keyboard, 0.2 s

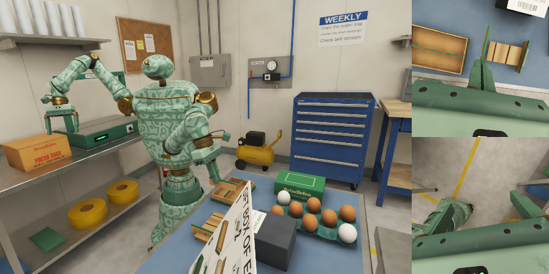R -686 255 998, 6 94 -33, -99 1 -14, 110. L 13 375 677, 27 94 -19, -55 -1 -83, 2. Base. Camera 501, -2 31 95, 100 6 0

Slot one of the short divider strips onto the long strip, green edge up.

L> d17 f11 w39 e1 x2
